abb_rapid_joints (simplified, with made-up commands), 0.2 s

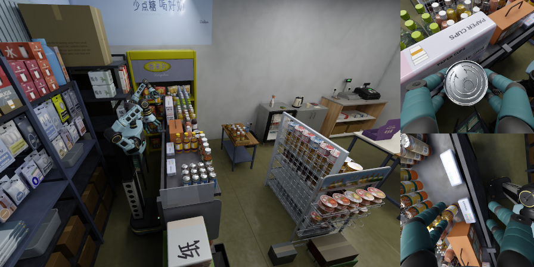R joints 21 142 28 96 -34 112 42, 281 -295 291, 21 -7 -97, -93 28 -22, 74, tips 18 -45 131, 19 45 131, -19 45 131, -19 -45 131. L joints 46 128 -15 68 -35 113 -139, 241 529 286, 52 -36 -77, -57 -82 0, 52, tips 19 32 130, 19 -36 131, -19 -36 131, -19 32 131. Torso joints 930. Base. Camera 468 -1474 926, 13 85 -50, 99 -15 0
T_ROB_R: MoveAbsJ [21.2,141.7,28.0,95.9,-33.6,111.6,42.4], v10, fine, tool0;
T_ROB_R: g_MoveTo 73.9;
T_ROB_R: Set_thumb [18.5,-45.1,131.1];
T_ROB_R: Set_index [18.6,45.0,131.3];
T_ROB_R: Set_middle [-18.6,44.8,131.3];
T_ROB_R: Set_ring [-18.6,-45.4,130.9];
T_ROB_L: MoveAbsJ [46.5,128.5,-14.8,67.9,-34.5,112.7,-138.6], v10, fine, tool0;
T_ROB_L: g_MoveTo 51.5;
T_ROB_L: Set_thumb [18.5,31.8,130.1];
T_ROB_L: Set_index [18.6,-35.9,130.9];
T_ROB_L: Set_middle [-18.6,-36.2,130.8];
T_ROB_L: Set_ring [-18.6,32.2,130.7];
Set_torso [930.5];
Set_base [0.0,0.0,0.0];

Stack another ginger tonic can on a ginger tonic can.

T_ROB_R: MoveAbsJ [21.2,141.7,28.0,95.9,-33.5,111.6,42.4], v300, fine, tool0;
T_ROB_R: Set_thumb [18.4,-44.9,131.1];
T_ROB_R: Set_index [18.6,45.6,131.3];
T_ROB_R: Set_middle [-18.6,44.8,131.4];
T_ROB_R: Set_ring [-18.6,-45.6,131.0];
T_ROB_L: MoveAbsJ [46.3,128.5,-14.7,67.7,-34.5,112.8,-138.7], v300, fine, tool0;
T_ROB_L: g_MoveTo 36.7;
T_ROB_L: Set_thumb [18.0,6.7,123.0];
T_ROB_L: Set_index [19.6,5.0,115.9];
T_ROB_L: Set_middle [-17.6,4.9,115.8];
T_ROB_L: Set_ring [-18.6,-6.9,115.0];
Set_base [3.1,-54.2,0.7];
